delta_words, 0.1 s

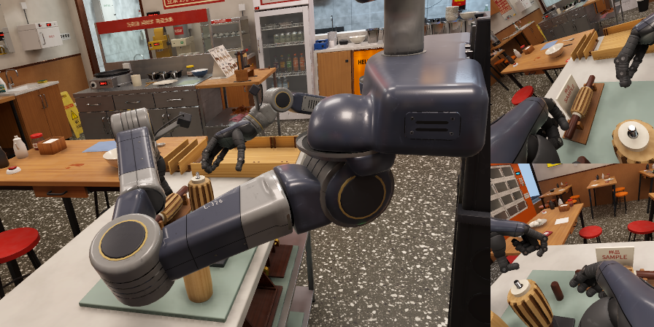R -103 366 959, -25 67 -70, -94 0 34, 76, tips 15 1 124, 21 92 126, 4 92 125, -13 93 122, -27 93 108. L -232 370 864, 16 97 17, 43 9 -90, 28, tips 16 -17 106, 16 -77 108, 6 -43 74, -10 -40 66, -22 -39 60. Base. Camera 581, -4 36 93, 99 12 0

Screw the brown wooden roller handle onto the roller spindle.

R right 0t500499500i500500500m500500500r500500500l500501500 L left 11 down 8 away 5 tipnear 2 cw 8 tipleft 3 open 1t500500500i500500500m500500500r500500500l500500500
